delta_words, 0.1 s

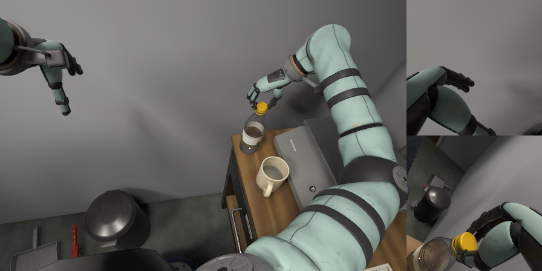R 159 459 413, 1 100 0, -100 1 8, 23, tips 13 20 104, 18 57 105, 3 55 105. L -236 277 292, 0 100 0, 14 0 -99, 81, tips 13 10 103, 18 -89 104, 3 -90 105. Camera 681, 0 83 56, 100 0 0

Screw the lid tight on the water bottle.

R left 1 down 1 tipleft 1 close 15t503529489i499481493m501490496 L right 0 tipaway 0
